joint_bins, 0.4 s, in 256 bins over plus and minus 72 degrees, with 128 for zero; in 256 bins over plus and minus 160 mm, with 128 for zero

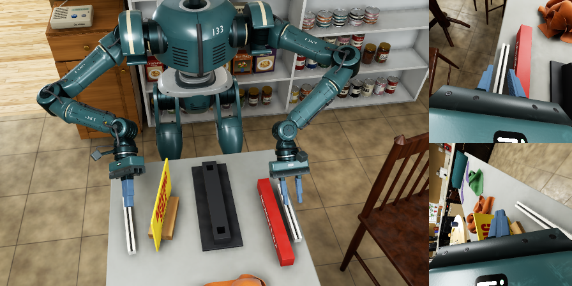R joints 53 56 -60 115 22 -63 -69, 579 -255 143, 85 -1 -53, -41 -66 -63, 0. L joints 90 47 -112 105 -144 54 83, 583 219 67, 70 2 -71, 1 -100 -2, 32. Torso joints 357. Base. Camera 1253 -115 1045, -69 10 -72, 15 99 0

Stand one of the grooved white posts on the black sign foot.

129 133 126 132 130 130 119 93 128 128 128 128 128 128 128 74 128 128 128 128
